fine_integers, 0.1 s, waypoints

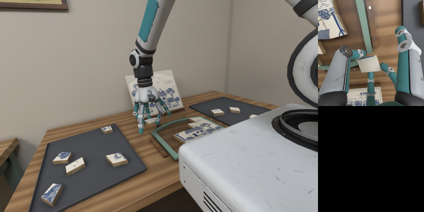R 530 120 74, -6 -2 -100, 90 44 -7, 51, tips 0 -34 146, 89 -29 145, 19 26 146, -20 27 147, -93 -30 144. Base. Camera -8 317 341, 86 -38 -34, -43 -90 -9
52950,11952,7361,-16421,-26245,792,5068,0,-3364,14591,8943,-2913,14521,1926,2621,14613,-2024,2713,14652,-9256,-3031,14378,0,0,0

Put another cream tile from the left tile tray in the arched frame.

51221,7317,7275,-16468,-26191,923,3678,0,-2909,14474,9002,-2874,14526,1573,2385,14502,-1637,2269,14505,-9070,-2942,14513,-26,-10,2
